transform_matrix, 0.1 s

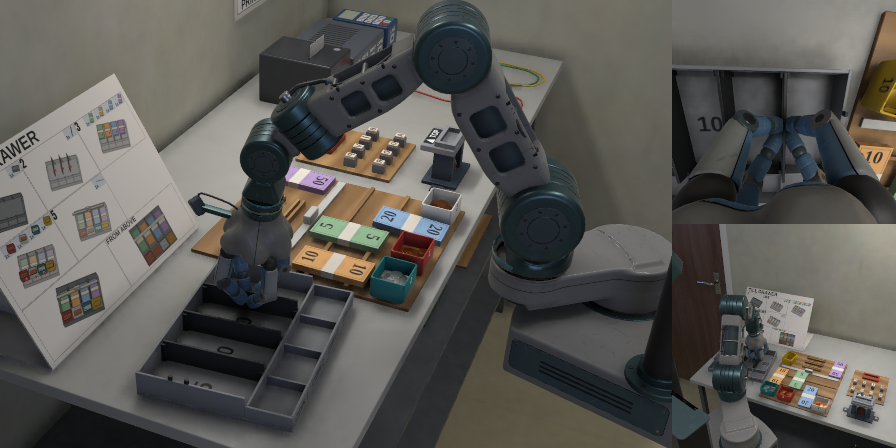R 518 323 41, 14 0 -99, -39 -92 -6, 7, tips 0 -13 156, 14 0 156, 0 13 157, -14 0 155. Camera -261 1213 909, 49 -69 -53, -80 -60 4
matrix: 0.910 -0.390 0.141 0.518 -0.394 -0.919 0.001 0.323 0.129 -0.056 -0.990 0.041; gripper: 0.007; thumb: 0.000 -0.013 0.156; index: 0.014 0.000 0.156; middle: 0.000 0.013 0.157; ring: -0.014 0.000 0.155

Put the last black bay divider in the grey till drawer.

matrix: 0.910 -0.390 0.141 0.518 -0.394 -0.919 0.001 0.323 0.129 -0.057 -0.990 0.036; gripper: 0.000; thumb: 0.001 -0.008 0.154; index: 0.010 -0.001 0.154; middle: 0.003 0.009 0.154; ring: -0.011 -0.001 0.153
